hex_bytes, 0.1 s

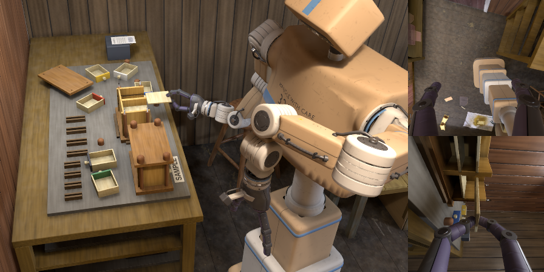R -89 1103 1677, -93 -4 36, 3 -100 -1, 0, tips 0 -7 146, 0 9 146. L 148 883 799, 0 100 0, -47 0 88, 126, tips 0 75 146, 0 -74 147. Base. Camera 1205, 3 61 79, 100 -4 0

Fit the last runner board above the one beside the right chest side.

8117FC819800800800FFF800800800800800800800800800800800800000800800800800800800800800800
